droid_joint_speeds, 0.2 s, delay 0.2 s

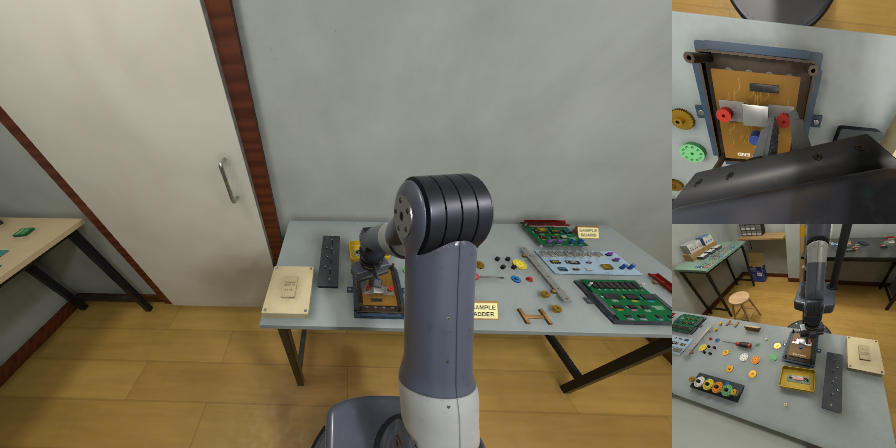R joints -8 38 96 0 46 166, 478 55 851, 0 0 -100, -37 93 -1, 19. Torso joints 469. Base. Camera 26 155 1505, 77 1 -64, 2 -100 0

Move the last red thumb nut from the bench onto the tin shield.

[0.00, 0.01, -0.02, 0.00, 0.01, 0.02, 0.69, 0.000, 0.000, 0.000, 0.00]
